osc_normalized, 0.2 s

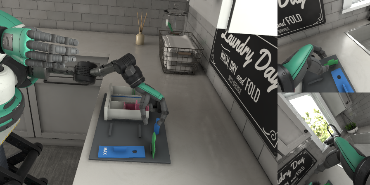R 448 -261 1345, 90 41 -17, 44 -87 21, 96, tips 15 -12 123, 21 106 124, 4 106 125, -13 107 122, -28 104 102. L 673 -87 1032, 4 -42 -91, -100 -7 -1, 31, tips 15 -24 124, 24 -70 125, 7 -70 125, -10 -40 66, -21 -39 59. Base. Camera 619 -796 1521, 0 88 -47, 100 4 7

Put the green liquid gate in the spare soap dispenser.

[0.000, 0.000, 0.000, 0.000, 0.000, 0.000, -1.00, 0.000, 0.000, 0.000, 0.000, 0.000, 0.000, 0.000, 0.000, 0.000, 0.000, 0.000, 0.000, 0.000, 0.000, 0.000, 0.029, -0.090, -0.030, 0.008, 0.009, -0.013, 0.36, 0.000, 0.000, 0.000, 0.000, 0.000, 0.000, 0.000, 0.000, 0.000, 0.000, 0.000, 0.000, 0.000, 0.000, 0.000, 0.000, 0.000, 0.000]
